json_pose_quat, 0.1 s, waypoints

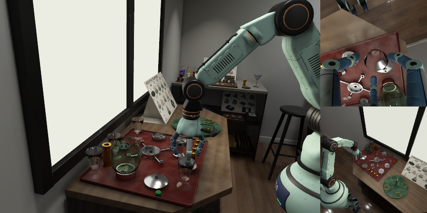R 449 97 136, 0 0 -100, 75 67 0, 74, tips 0 -44 146, 39 23 147, -39 23 147. Base. Camera 356 852 562, 25 -92 -31, -96 -27 4
{"arm": {"position": [0.449, 0.097, 0.136], "rotation": [0.000, 0.408, 0.913, -0.001], "gripper": 0.074, "thumb": [0.000, -0.044, 0.146], "index": [0.039, 0.023, 0.147], "middle": [-0.039, 0.023, 0.147]}, "base": [0.000, 0.000, 0.000]}

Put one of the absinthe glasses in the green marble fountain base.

{"arm": {"position": [0.448, 0.102, 0.126], "gripper": 0.073, "thumb": [0.000, -0.042, 0.146], "index": [0.037, 0.021, 0.147], "middle": [-0.037, 0.021, 0.147]}, "base": [-0.001, 0.000, 0.000]}
